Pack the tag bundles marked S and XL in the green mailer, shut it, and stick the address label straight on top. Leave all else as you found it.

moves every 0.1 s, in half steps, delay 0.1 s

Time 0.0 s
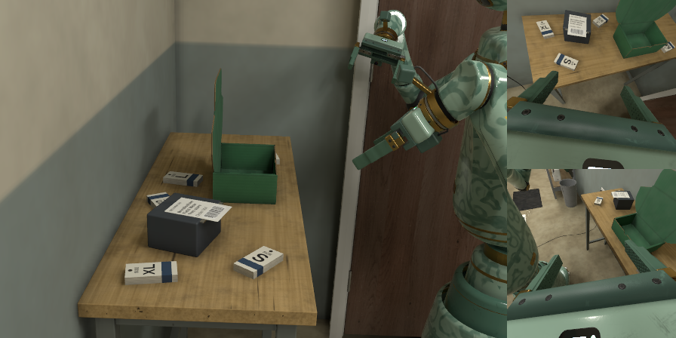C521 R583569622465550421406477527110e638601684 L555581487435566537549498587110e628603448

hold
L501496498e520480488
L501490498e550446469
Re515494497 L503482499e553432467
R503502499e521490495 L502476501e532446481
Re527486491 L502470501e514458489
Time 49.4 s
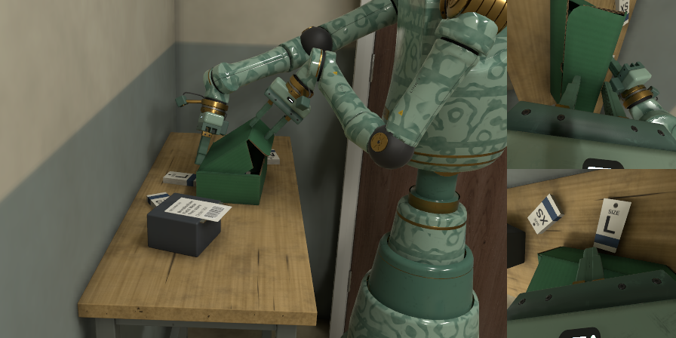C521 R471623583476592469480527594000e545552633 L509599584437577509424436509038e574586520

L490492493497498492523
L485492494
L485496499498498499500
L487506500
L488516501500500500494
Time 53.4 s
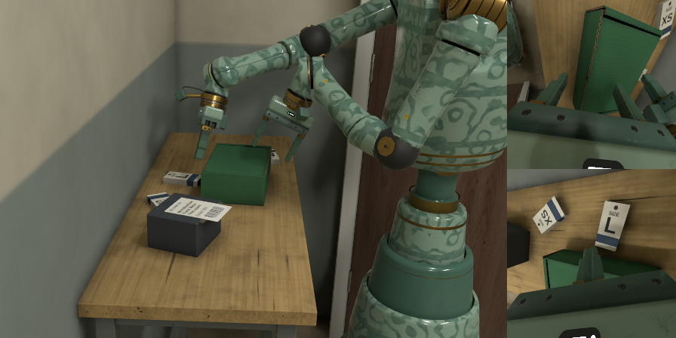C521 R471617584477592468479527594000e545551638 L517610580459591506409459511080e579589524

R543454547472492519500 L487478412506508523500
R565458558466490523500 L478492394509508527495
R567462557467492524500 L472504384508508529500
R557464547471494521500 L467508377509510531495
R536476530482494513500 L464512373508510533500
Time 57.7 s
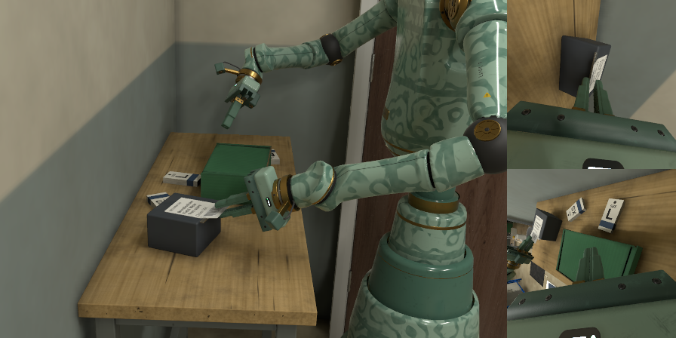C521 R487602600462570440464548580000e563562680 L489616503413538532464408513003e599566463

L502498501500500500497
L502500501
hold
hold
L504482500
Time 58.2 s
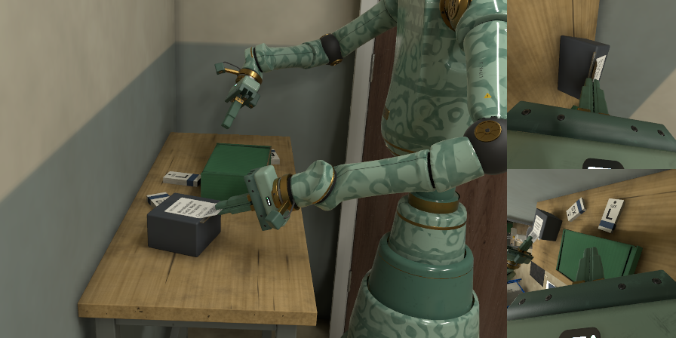C521 R487602600462570440464548580000e563562680 L489616503413538531465407512000e599567463

L507460499
L513446497
L516444495
L517446498
L516450504501498503500
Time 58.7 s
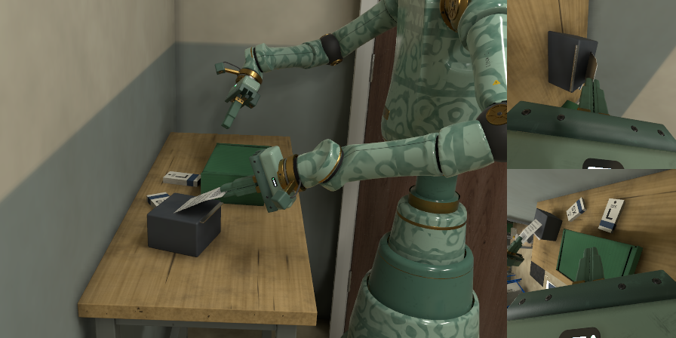C521 R487602600462570440464548580000e563562680 L491605502413538531464408513000e600559457

L516468531500494504500
L514484561502492505500
L511494582502492505500
L512498594500492504500
L514498599500494504500
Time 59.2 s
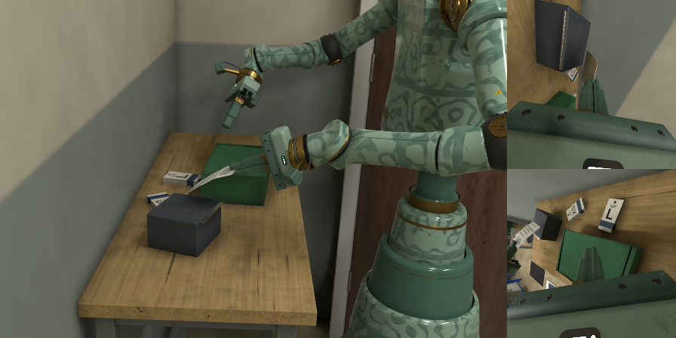C521 R487602600462570440464548580000e563562680 L495599516410535526467406510000e603564460

L517498606503494504500
L517498606503492504500
L517498610500492504500
L518500613500492504500
L517502610502492505500
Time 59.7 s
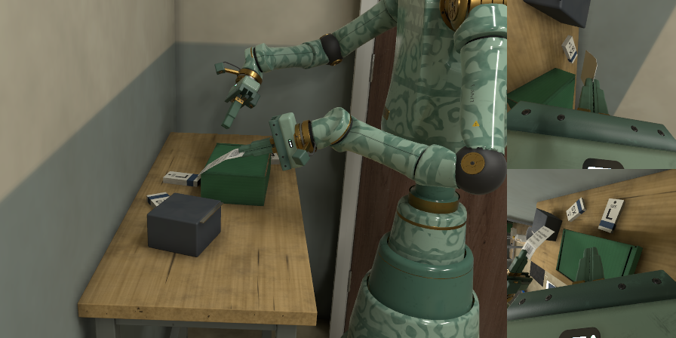C521 R487602600462570440464548580000e563562680 L499598544407531520469405508000e604583482

L517504606502492505500
L517506603502490505500
L517508603502490505500
L516508596500492504500
L515508584501494503500
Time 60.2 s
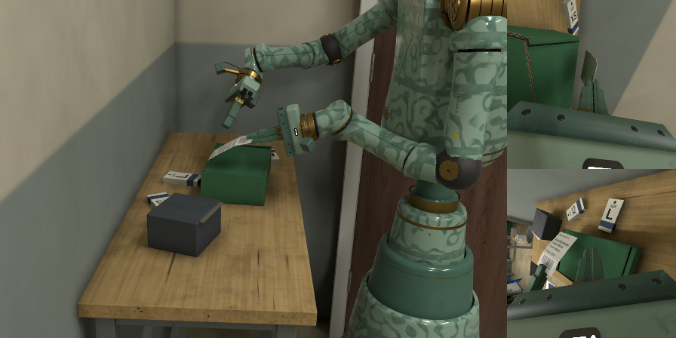C521 R487602600462570440464548580000e563562680 L503600572404527512474404504000e607594513

L512506565501496503500
L507504535
L503502513
hold
L501500498
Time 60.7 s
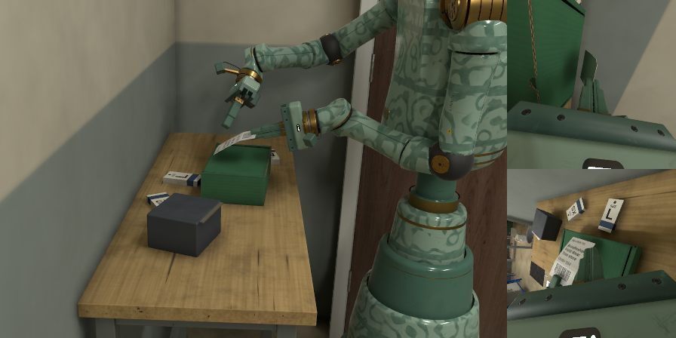C521 R487602600462570440464548580000e563562680 L504601583404525510475403503000e608594527

hold
hold
L501500498
L502502496
hold
hold
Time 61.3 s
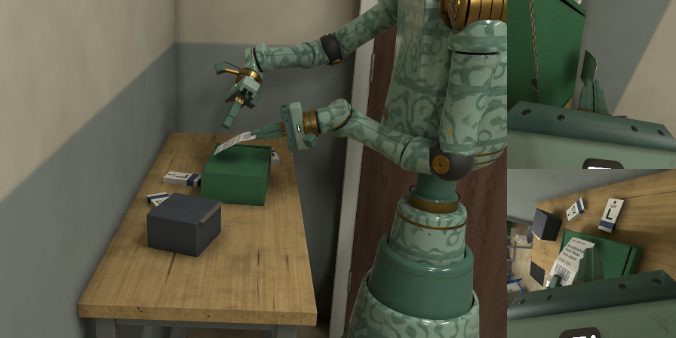C521 R487602600462570440464548580000e563562680 L505601583404525510475403503000e608594526

hold
R499500472 L500512504
R497504445 L501526507500498500500
R496510433499502502500 L504532505500498496500
R499514436 L511534501500500491500
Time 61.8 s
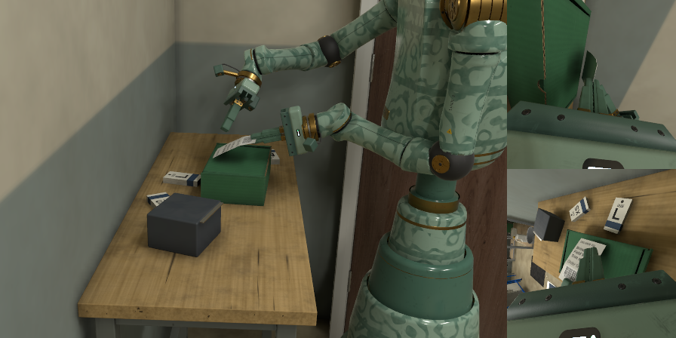C521 R486603591461570440464548580000e560563674 L505606583404526509474404503000e609594527

R502526449500502500500 L516534499500500487500
R501536462 L514536498498500483500
R501542480 L512532499497500480500
R500540496 L509526500498500479500
R499534502 L506516501
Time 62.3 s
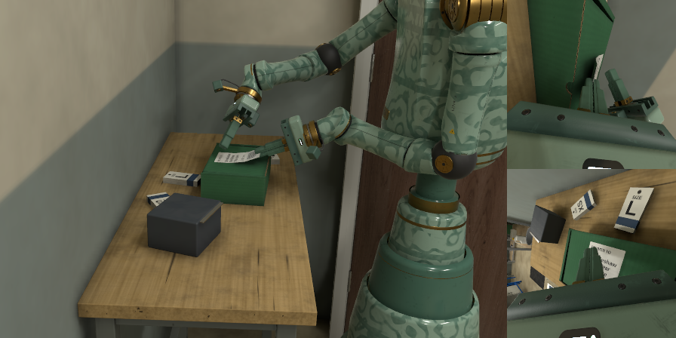C521 R486612583461570440464548580000e560567666 L508614583408539508461408504000e610594528

R500524500 L504506500500500496500
R501516498
R500514500
L500500500
hold
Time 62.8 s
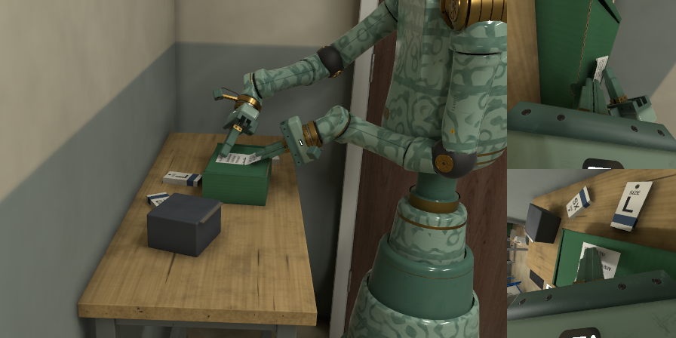C521 R486616583460569440464549580000e561568665 L508615583410542509458409504000e610594529

hold
R500510500 L500492500500500500513
R500508500 L500486500
hold
L505494498498502499500
R500508500 L513494496498512499500
